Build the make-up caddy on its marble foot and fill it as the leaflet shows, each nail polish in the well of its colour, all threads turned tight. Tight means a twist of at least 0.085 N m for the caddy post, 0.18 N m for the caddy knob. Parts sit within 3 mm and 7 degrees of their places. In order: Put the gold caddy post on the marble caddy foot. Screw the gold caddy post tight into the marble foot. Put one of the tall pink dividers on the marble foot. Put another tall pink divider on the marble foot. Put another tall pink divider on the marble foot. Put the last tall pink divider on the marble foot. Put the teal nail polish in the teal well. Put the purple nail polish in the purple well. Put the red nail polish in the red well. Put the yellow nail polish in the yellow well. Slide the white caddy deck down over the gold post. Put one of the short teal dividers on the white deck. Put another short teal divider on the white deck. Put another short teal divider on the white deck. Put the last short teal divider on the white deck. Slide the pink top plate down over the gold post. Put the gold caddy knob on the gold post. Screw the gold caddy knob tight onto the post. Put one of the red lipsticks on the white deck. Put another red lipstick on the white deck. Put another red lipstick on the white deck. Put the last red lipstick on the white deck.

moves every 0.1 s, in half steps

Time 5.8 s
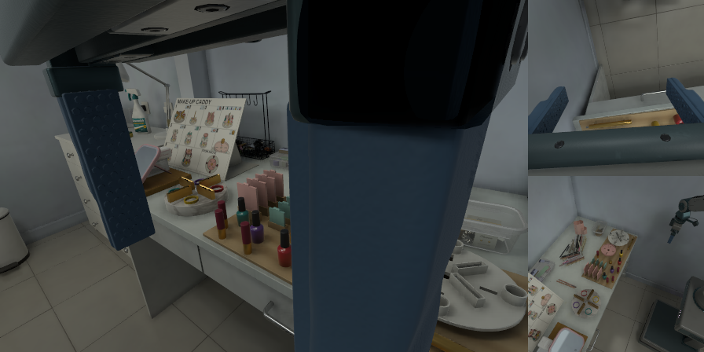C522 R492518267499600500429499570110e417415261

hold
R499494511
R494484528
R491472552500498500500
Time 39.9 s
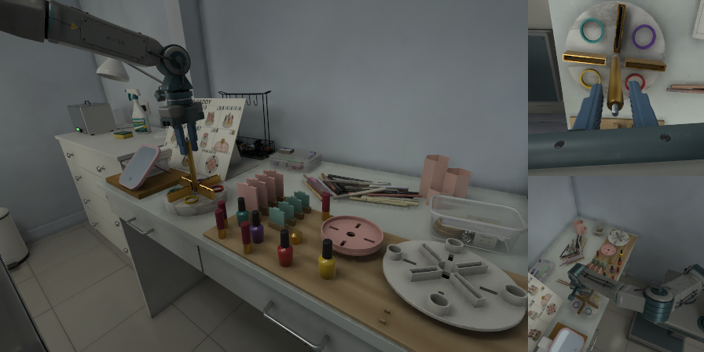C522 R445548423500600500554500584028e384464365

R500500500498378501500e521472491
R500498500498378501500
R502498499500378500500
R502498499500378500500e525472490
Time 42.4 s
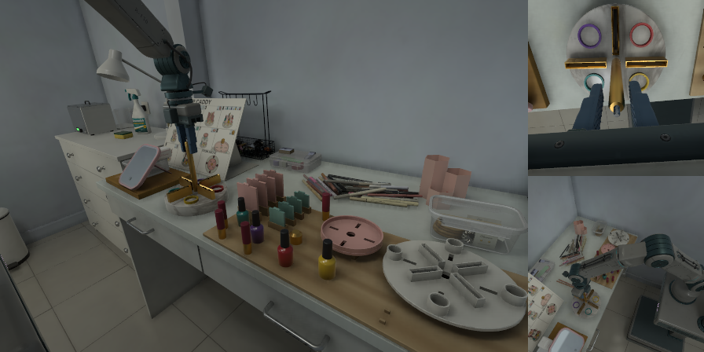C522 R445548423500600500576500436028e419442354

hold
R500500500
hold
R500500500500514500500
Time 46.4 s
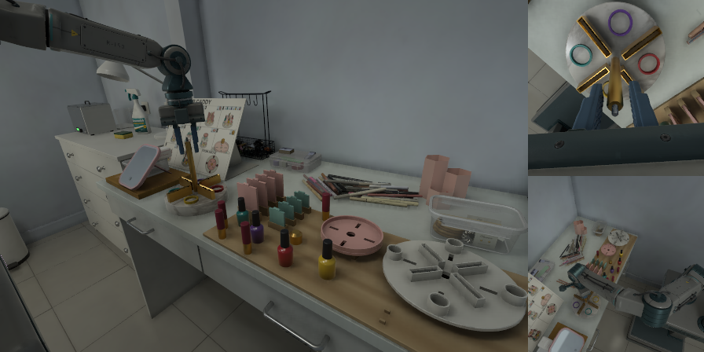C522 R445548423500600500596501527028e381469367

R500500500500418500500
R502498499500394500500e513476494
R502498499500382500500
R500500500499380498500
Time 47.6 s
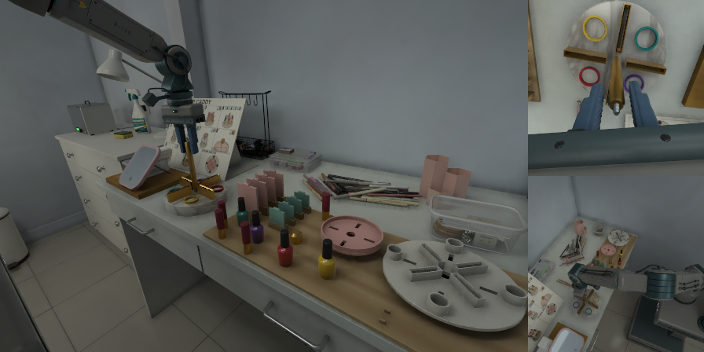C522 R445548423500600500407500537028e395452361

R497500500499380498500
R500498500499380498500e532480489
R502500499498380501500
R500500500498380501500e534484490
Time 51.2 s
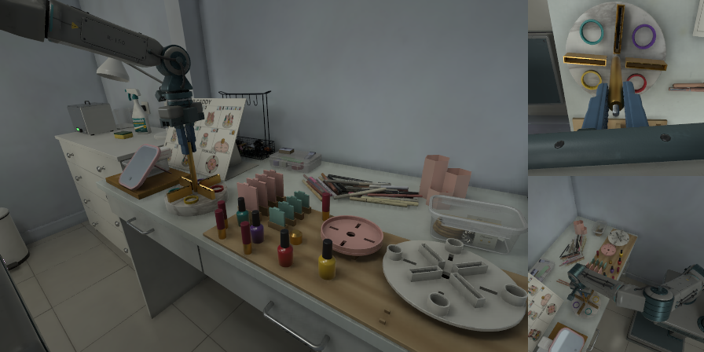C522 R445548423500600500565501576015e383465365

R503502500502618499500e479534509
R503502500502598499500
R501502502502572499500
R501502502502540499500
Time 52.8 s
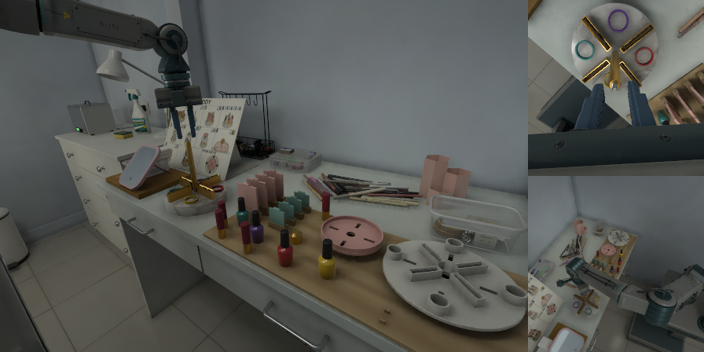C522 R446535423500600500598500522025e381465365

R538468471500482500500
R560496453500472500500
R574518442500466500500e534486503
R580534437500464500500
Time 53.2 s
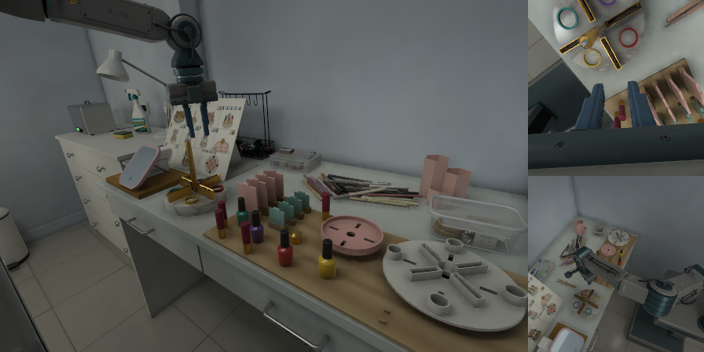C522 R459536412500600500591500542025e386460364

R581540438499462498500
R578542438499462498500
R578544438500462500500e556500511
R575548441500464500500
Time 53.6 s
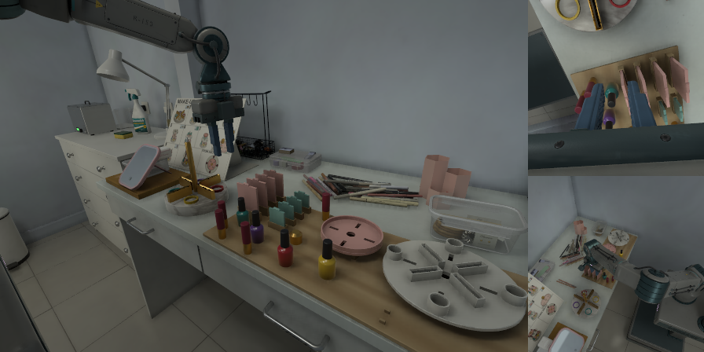C522 R475545399500600500576500565025e397459365

R571552444499466498500
R549552459500476500500
R528546477500488500500
R511530491
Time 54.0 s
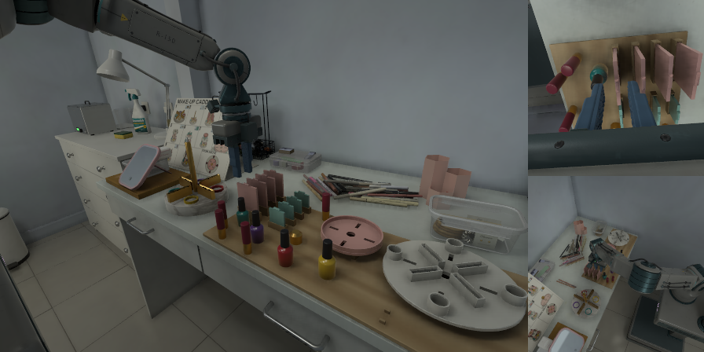C522 R484555392500600500566500575025e407461367

R503510497499498498500
hold
hold
R500500500500500500495
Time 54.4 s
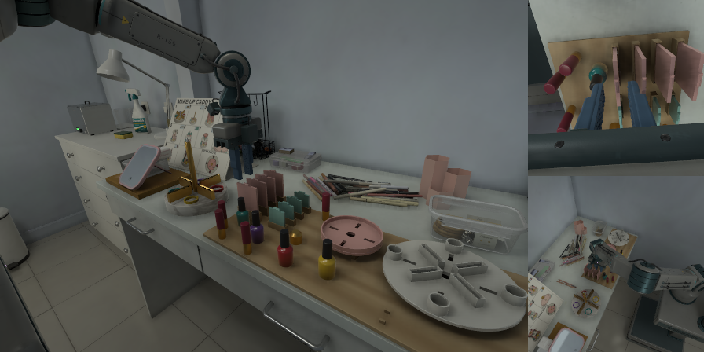C522 R485556392500600500565500576025e407461368

hold
R500502500
R502520499e504516507
R503538500501500502500e507524512
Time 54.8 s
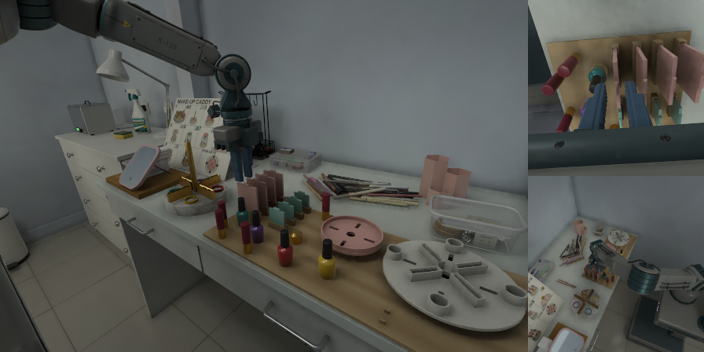C522 R485559392500600500565500576020e408462368

R503548500
R502544499
R499528498
hold
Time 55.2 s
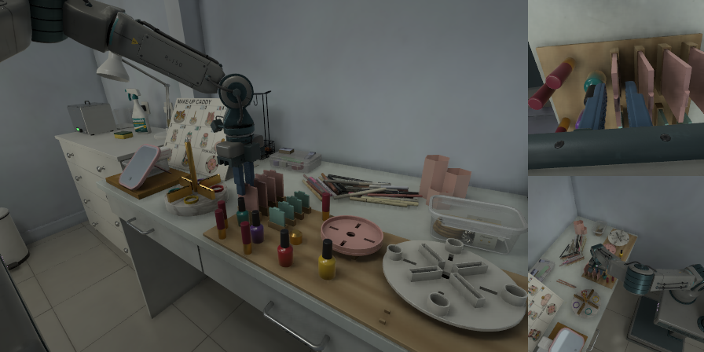C522 R485566392500600500565500576020e409467371

hold
R500500500500500500480
hold
hold
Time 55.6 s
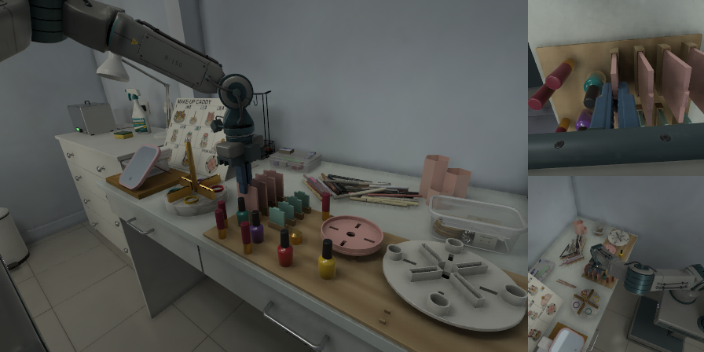C522 R485566392500600500565500576004e409467371

hold
R500496500
R500482500
R500464500
R497448500500498500500
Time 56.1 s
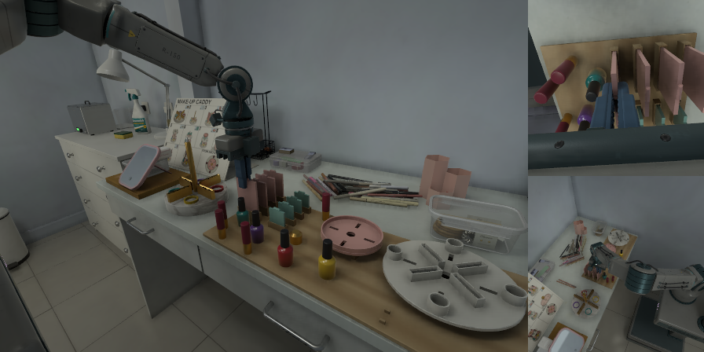C522 R485563392500600500565500576004e409465370

R490438503500492500500e482470484
R467434514500472500500e467462478
R444436526500450500500e454456473
R423450532499434498500
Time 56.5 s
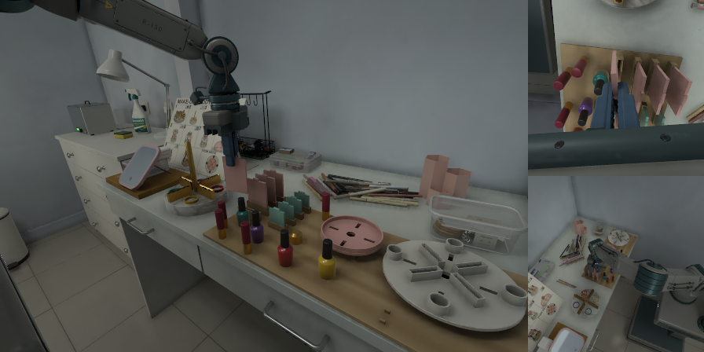C522 R478549395500600501549500587004e402457365

R413468536499426498500
R408482539498422501500
R407488538498420501500
R405496539500418500500e461480475
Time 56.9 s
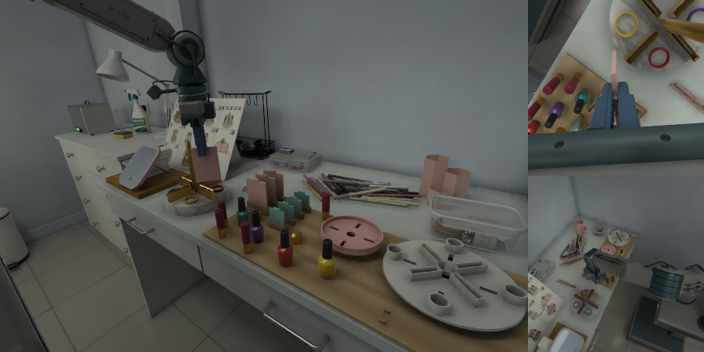C522 R459544403500600500494500600004e393449358

R405502539500418500500e462488479
R408510539498420501500e470492486
R416518536498428501500e477498491
R436530527500446500500
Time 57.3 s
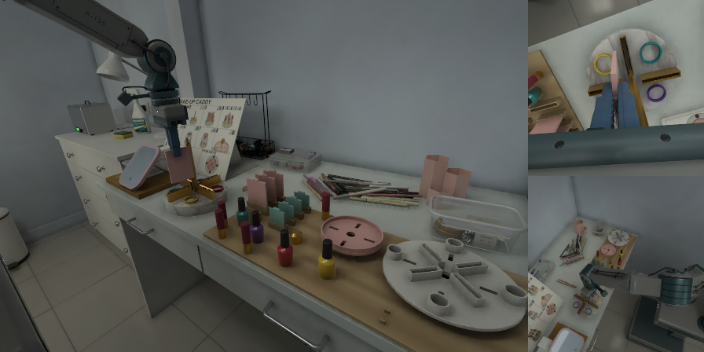C522 R438547412500600499436500577004e386447355

R463534515500468500500
R485522507501486502500
R497508503
hold
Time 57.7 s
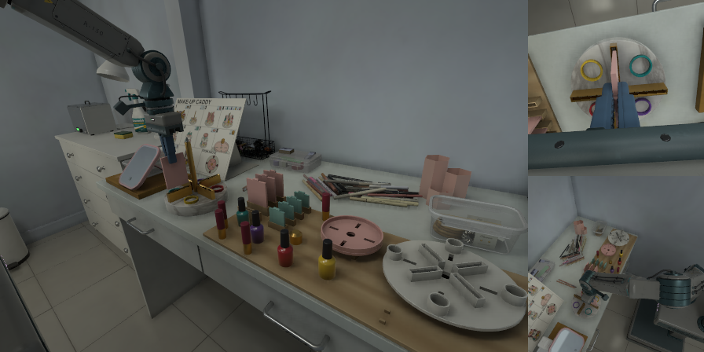C522 R435551413500600500429500570004e385448355

hold
R500512497499500498500
R499526496499498498500
R499532498
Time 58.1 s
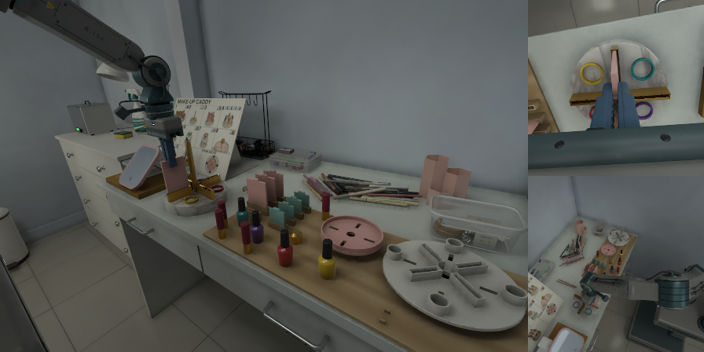C522 R435555413500600499428501569004e385449356

R502528499
R500528497
R500526497
R500516500
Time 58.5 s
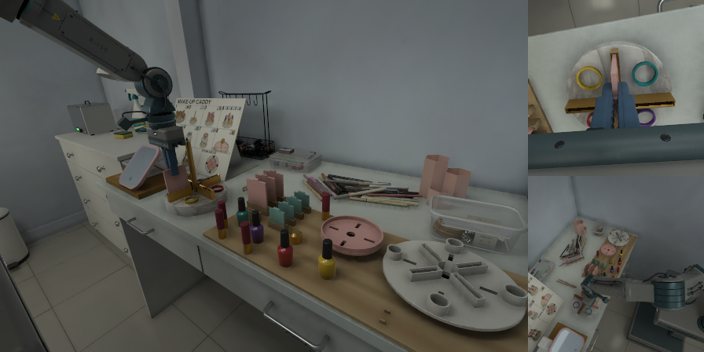C522 R435560413500600500428500569004e386452358

R500506500
hold
hold
R499502498500500500516
hold
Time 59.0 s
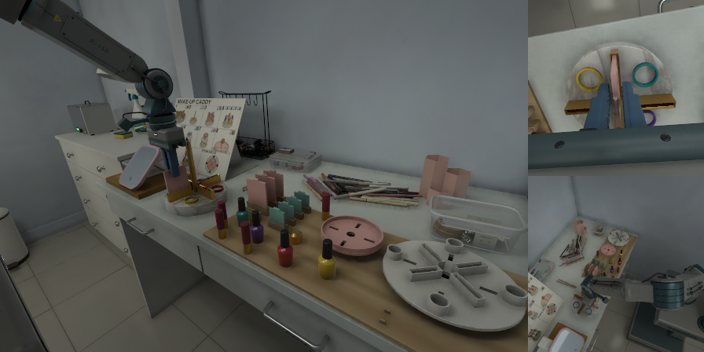C522 R435561412500600500428500569020e386452359

hold
hold
R500488500
R500472500
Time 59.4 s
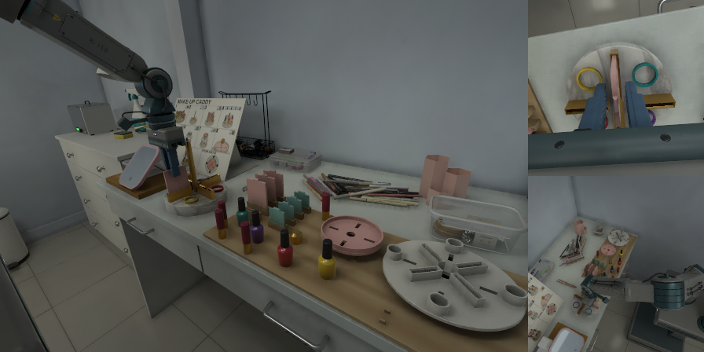C522 R435560413500600499428501569020e386452358

R506452498500496500500e499480486
R516438494500488500500e505472481
R536436491500472500500e523466481
R564448483500450500500
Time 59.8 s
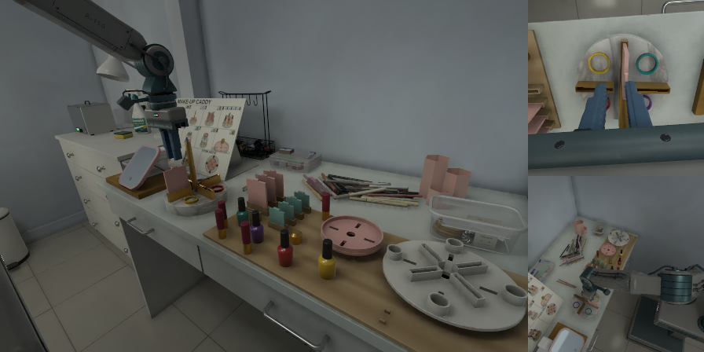C522 R440547411500600500418500558020e387446354

R587468477498432501500
R598486474498422501500
R602500473500418500500e581490501
R601510471500416500500
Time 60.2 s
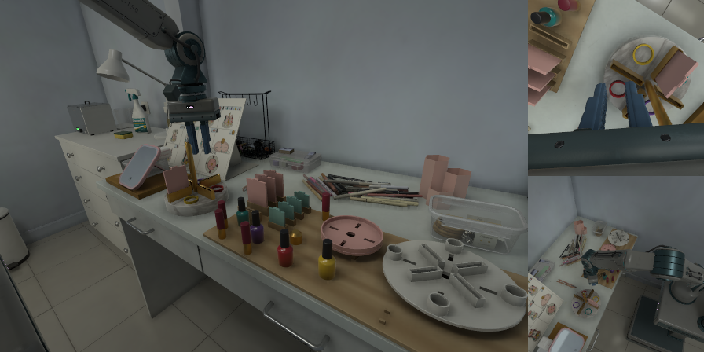C522 R458544406500600500401500512020e404441353

R599518473499418498500
R601520474500418500500
R599526473500420500500
R596530472500422500500e581516501
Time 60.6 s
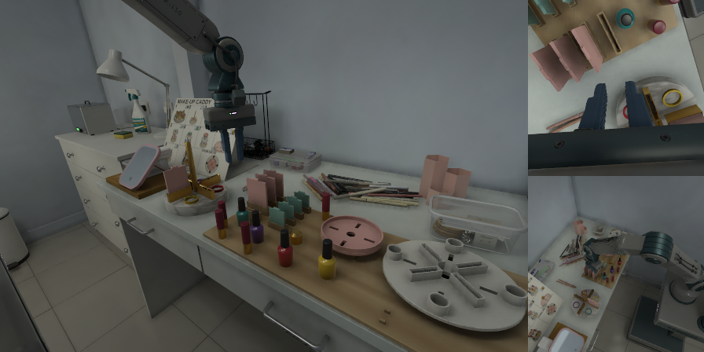C522 R479549400500600500411500454020e422442353

R580534478500434500500e566522505
R555536485502454499500
R529528491502474499500
R509514495
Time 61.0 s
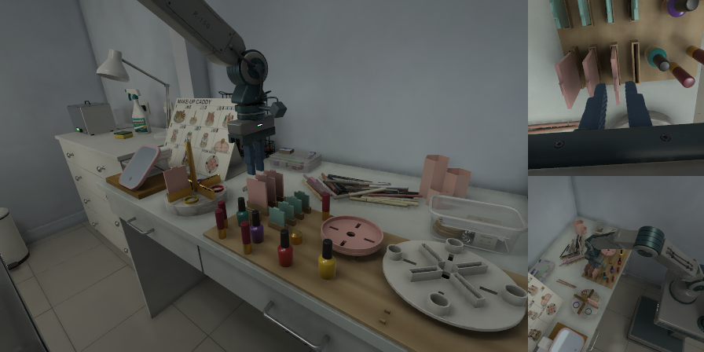C522 R492556397500600500434500425020e434446354

R503502500
R500500500500500500500
hold
R500510500
R498528501
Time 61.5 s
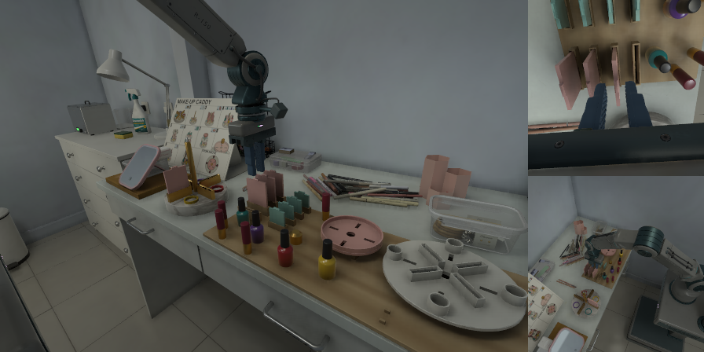C522 R492557397500600500434500425020e434447354

R500544500499498498500
R500550500
R500536500
R500518500
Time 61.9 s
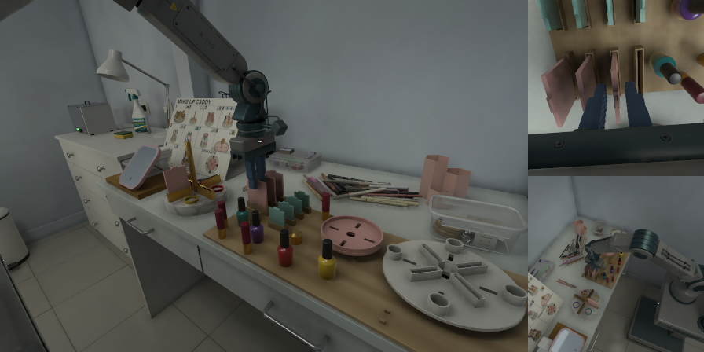C522 R492566397500600499435500424020e436451357

hold
hold
hold
R499498498500500500480
hold
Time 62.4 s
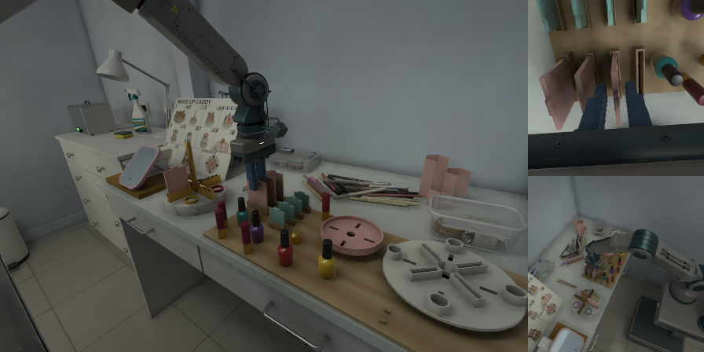C522 R492566397500600499435500424008e436452357

hold
hold
R500490500
R500470500
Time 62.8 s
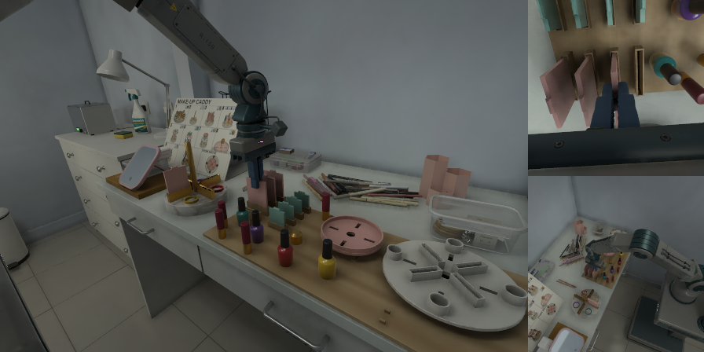C522 R492566397500600499435500424004e436451357

R497446503
R491428505e476466481
R469424513500502500500e462464482
R441432526500504500500e448464484
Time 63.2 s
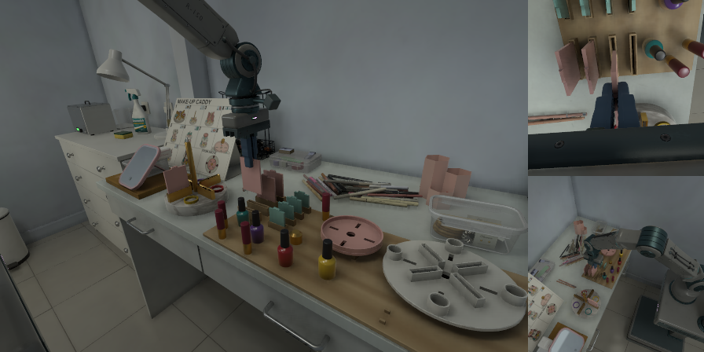C522 R487550399501600500434500425004e431444353

R414450537500504500500e438472491
R401472543500504500500e436484498
R395492545498506501500
R395508545498506501500
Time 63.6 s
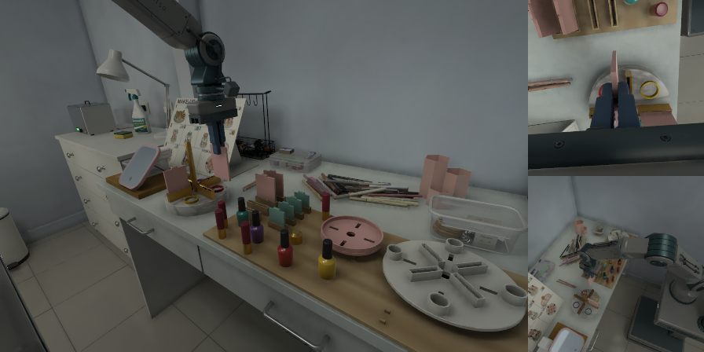C522 R466545408500600499431500427004e418440352

R411520540500504500500
R439534527
R467532514
R487516506
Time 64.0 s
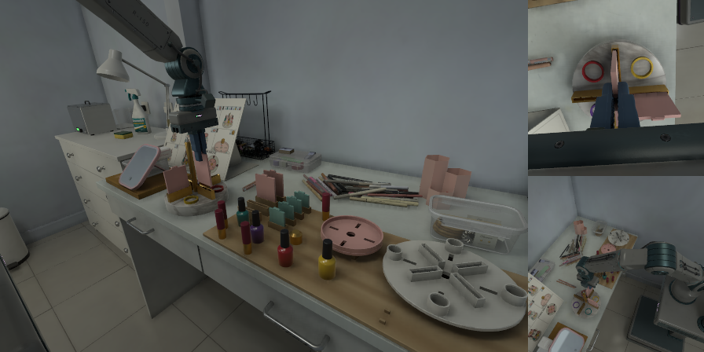C522 R455551413501600499431500428004e411443355

hold
hold
R502500499
hold
hold
R502500499
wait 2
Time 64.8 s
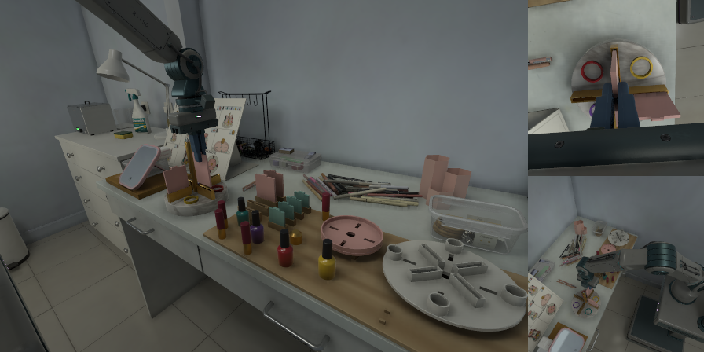C522 R455551413501600499431500428004e411443355

hold
R500512500500502500500
R498524501
R498530501e496518517
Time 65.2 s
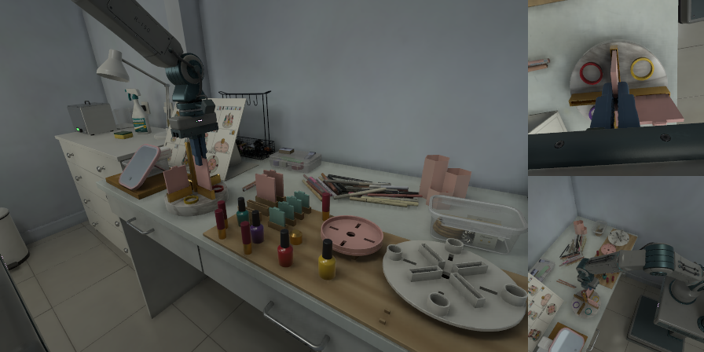C522 R455554413501600499430500429004e412444356

R500528500
R502528499
R500526500
R500516500
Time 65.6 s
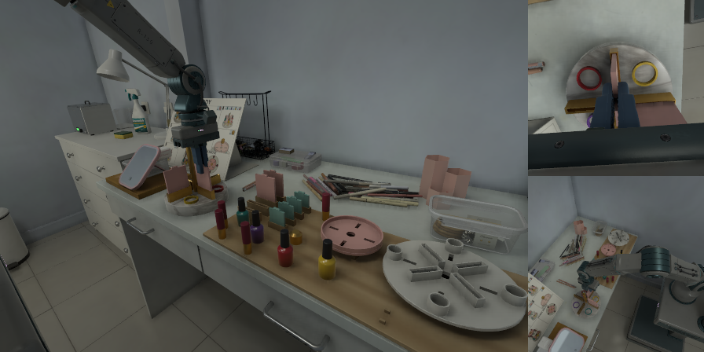C522 R455560413501600499430500428004e411447359

hold
hold
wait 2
R500502500499500498516
hold
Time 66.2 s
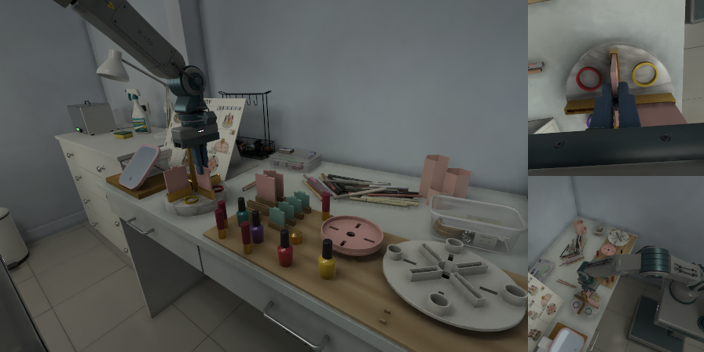C522 R455560413501600499430500428018e411447359

R500500500500500500500
hold
R502488499
R500470500
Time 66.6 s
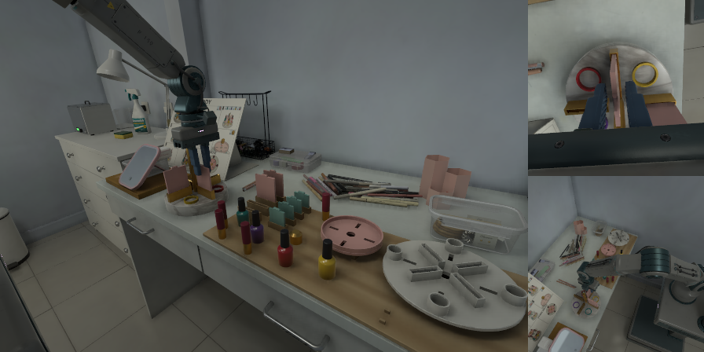C522 R455560413501600499430500429020e411447359

R509450498
R525438495
R552444488500498500500
R584464480500496500500
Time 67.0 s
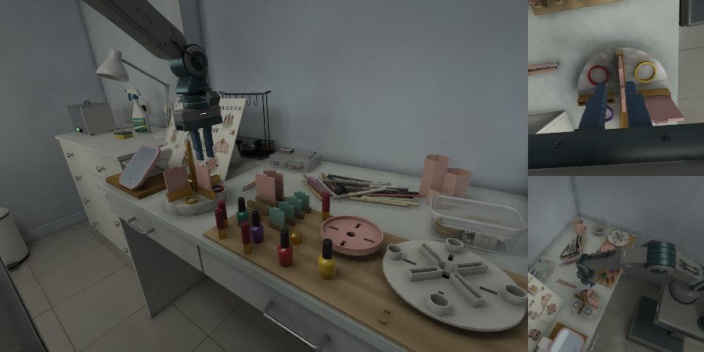C522 R460548412501600499431500428020e414442354

R605488476501496502500e557508500
R611506474500496503500e563520508
R609518475500494500500e567526509
R609526475500494500500e572532508
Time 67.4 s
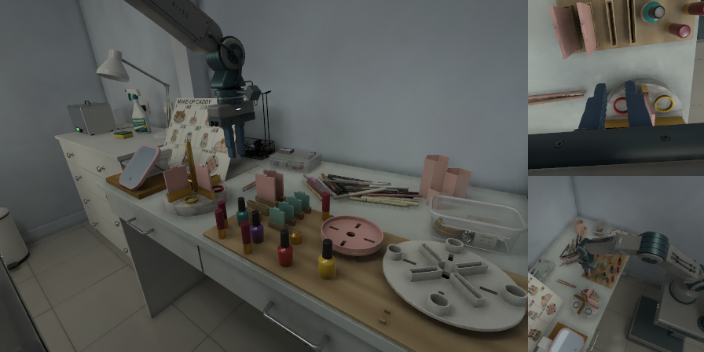C522 R483548407500600499433500426020e427445355

R593534478e563534508
R564538483e546532509
R534532490502498499500
R513516497
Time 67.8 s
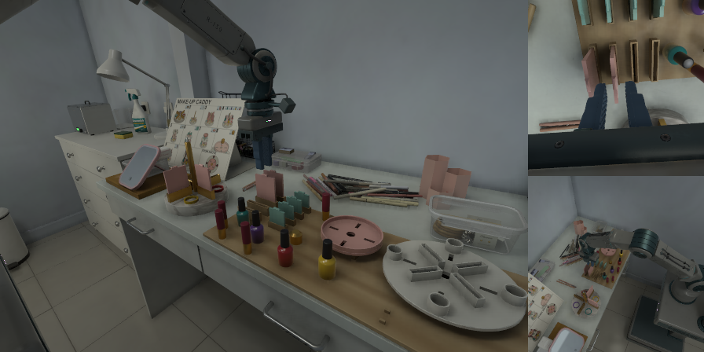C522 R497556403500600500435500424020e437452357

hold
hold
hold
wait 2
R498500501
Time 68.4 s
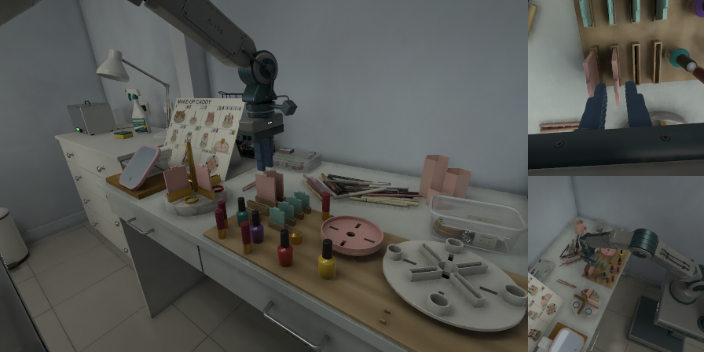C522 R498556403500600500435500424020e438452357

hold
hold
hold
R500518500
R500538500
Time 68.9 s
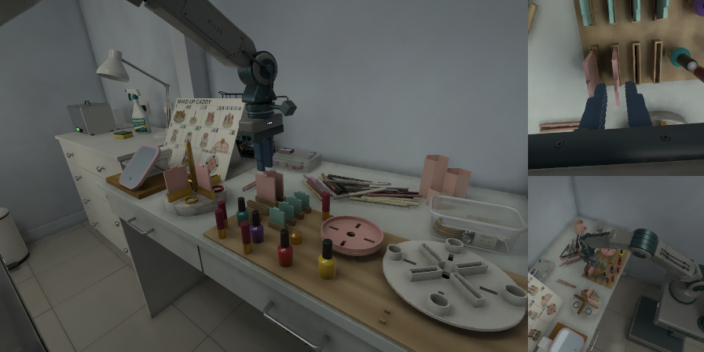C522 R498557403500600500435500424020e438452357

R500550500498502501500
R502544499
R500528500
hold
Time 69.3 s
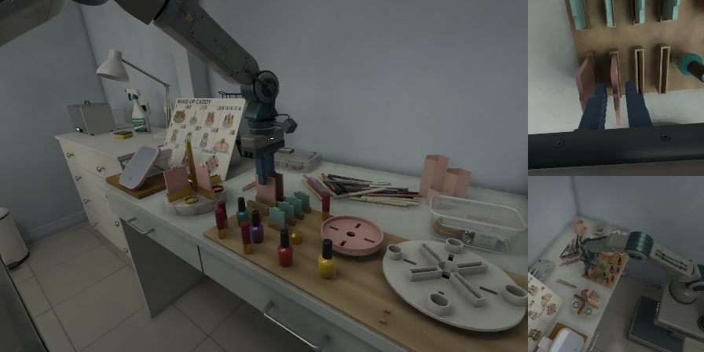C522 R498566403500600499434499425020e440457360

hold
hold
R502500499500500500480
hold
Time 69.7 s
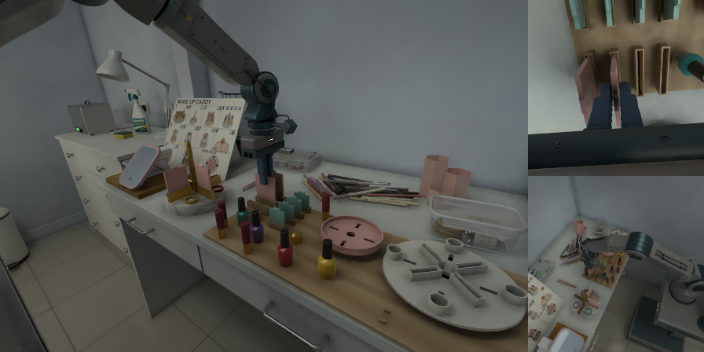C522 R498566403500600499434499425004e440457360

hold
hold
R500490500
R500474500
R498454501500498500500
